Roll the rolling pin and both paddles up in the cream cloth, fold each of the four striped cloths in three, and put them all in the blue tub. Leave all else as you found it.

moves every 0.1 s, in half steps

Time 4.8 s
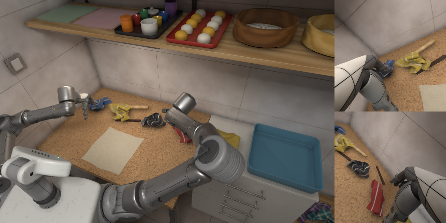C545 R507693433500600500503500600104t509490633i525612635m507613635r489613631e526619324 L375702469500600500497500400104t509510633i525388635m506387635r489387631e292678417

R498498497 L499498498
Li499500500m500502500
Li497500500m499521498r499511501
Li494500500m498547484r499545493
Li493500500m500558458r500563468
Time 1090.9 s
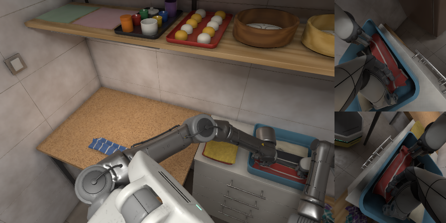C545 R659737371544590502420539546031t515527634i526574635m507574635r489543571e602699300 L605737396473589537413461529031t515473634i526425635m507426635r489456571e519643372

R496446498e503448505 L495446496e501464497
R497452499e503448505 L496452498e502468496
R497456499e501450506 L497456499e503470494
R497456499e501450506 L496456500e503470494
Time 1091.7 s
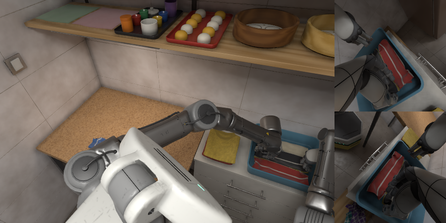C545 R659720371544590502420539546031t515527634i526574635m507574635r489543571e602681300 L604720396473589537413461529031t515473634i526425635m507426635r489456571e519627371

R497498499
hold
hold
hold
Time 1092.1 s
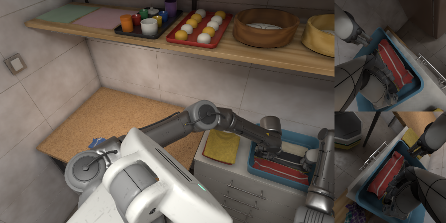C545 R659720371544590502420539546031t515527634i526574635m507574635r489543571e602682300 L605721396473589537413461529031t515473634i526425635m507426635r489456571e519627371

B499505501
B498515504
B496529508
B494541512
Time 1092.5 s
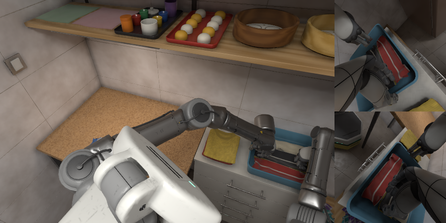C545 R651721377544590503419538545031t515527634i526574635m507574635r489543571e596682303 L596721401471589537413460528031t515473634i526425635m507426635r489456571e512627374

B493551515
B492559517
B491564518
B490566519
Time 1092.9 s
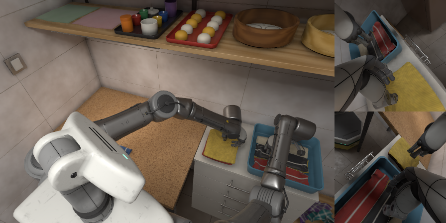C545 R621720396544590504417539541031t515527634i526574635m507574635r489543571e572682318 L566720417470589535411461523031t515473634i526425635m507426635r489456571e485627386

B490565519
B491561518
B492554516
B493545514
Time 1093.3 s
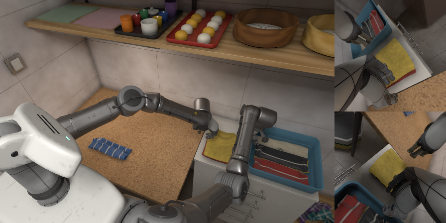C545 R592720413544589507416539537031t515527634i526574635m507574635r489543571e546682333 L535720431469589533410461519031t515473634i526425635m507426635r489456571e456627395

B495534510
B497522506
hold
hold
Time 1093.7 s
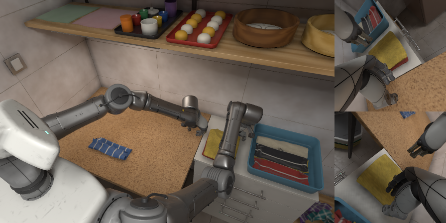C545 R582720417544589507415539536031t515527634i526574635m507574635r489543571e535682339 L525720435468589533409461518031t515473634i526425635m507426635r489456571e444627399

hold
hold
hold
hold
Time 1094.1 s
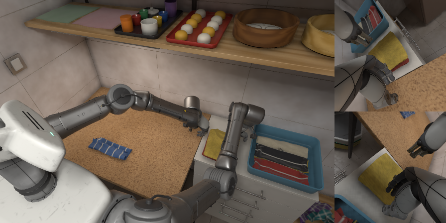C545 R583720417544590507415539536031t515527634i526574635m507574635r489543571e536682339 L526720435468589533410461518031t515473634i526425635m507426635r489456571e444627399

hold
hold
hold
hold
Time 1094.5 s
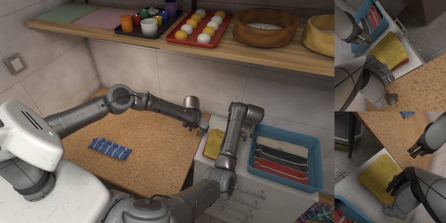C545 R583720417544590507415539536031t515527634i526574635m507574635r489543571e536682339 L526721435468589533410461518031t515473634i526425635m507426635r489456571e444627399

R494496497m500501500 L492498498t500501500i500499500m500499500
R478496494500502500500t499496500i500503500m500504500 L479498496497502499500t499504500i500496500m500495500
R461498488499504503500t499493500i500507500m500508500 L465498495494504501500t499508500i500493500m500492500
R442500482498506505500t499491500i500509500m500509500 L449496495489506501500t499508500i500492500m500492500
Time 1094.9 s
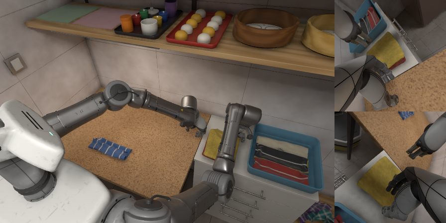C545 R578720415543590506415538537041t514522634i526579635m507580635r489543571e534685337 L522721434468589531410461521042t514478634i526420635m507420635r489456571e442625402

R428500479498506505500 L438498492487510501500t499506500
R417500476498508505500 L426498491485510502500
R408500476498508508500 L417500492483510503500m500499500
R405502478496508509500e475524496 L414500494483510503500e438486544
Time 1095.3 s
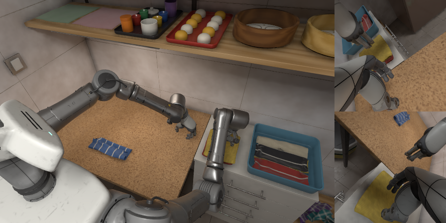C545 R561721411539592503416534541050t513518634i526584635m507584635r489543571e526695333 L507721432469592524413463531050t513483634i526416635m507416635r489456571e430619412

R407502482496508509500e459534489 L412500495485508502500e438486540
R408502483498506508500e475530480 L413500496487506501500e435486539
R405502487500504509500e498522469 L411502497488504500500
R407498495500502509500e520506466 L410498500492502498500
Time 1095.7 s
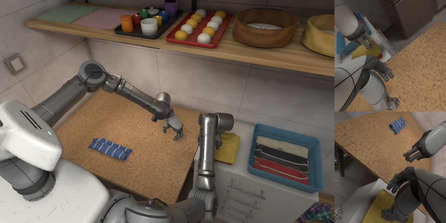C545 R542722408534594501416530544050t513518634i526584635m507584635r489543571e521701327 L490722432470594518414466538050t513483634i526416635m507416635r489456571e416614421

R408500497499500510500e526500474 L410500500495500498500
R408500499498500508500e530494481 L408500504495500498500
R405500503499500510500e533488486 L406500505493500499500
R404500506499498510500e525488495 L403500507495500498500
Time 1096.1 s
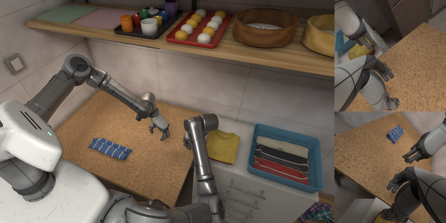C545 R525722408530595500414527544050t513518634i526584635m507584635r489543571e526701322 L474722432472595515414468539050t513483634i526416635m507416635r489456571e401609426

R404500506500498509500e515488503 L403500507495500498500
R404500509500498509500e495496512 L404500509
R403498511500500509500 L402500510496500500500
R403500511500500509500 L402500510496500498500
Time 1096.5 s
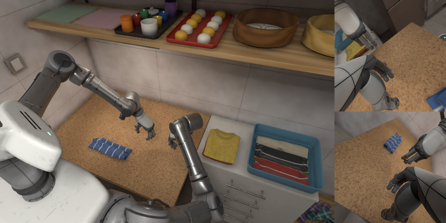C545 R503722411524597500413521544050t513518634i526584635m507584635r489543571e525701323 L451722435473596512413471540050t513483634i526416635m507416635r489456571e384606429

R402498514500498509500 L402500510496498498500e413500505
R404498513500498509500 L401500512496498498500e416504502
R406498512502498508500 L403500511496500498500e411506497
R406500512502500508500e466502526 L402500510496500498500e409510494
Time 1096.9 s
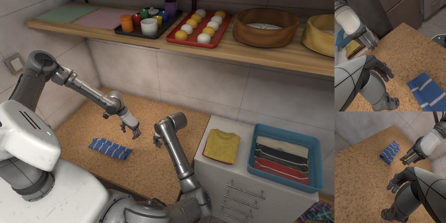C545 R485722413519598501411517543050t513518634i526584635m507584635r489543571e516704328 L434723437476597509412474540050t513483634i526416635m507416635r489456571e365605429

R406500512500500509500e478494526 L402498510496500498500e411510489
R407500511500500509500e489486529 L405500510496500498500e411514486
R407500511500498509500e493484529 L407500511496500498500e413516480
R409500510500498509500e498480533 L406500509497500495500e415516477
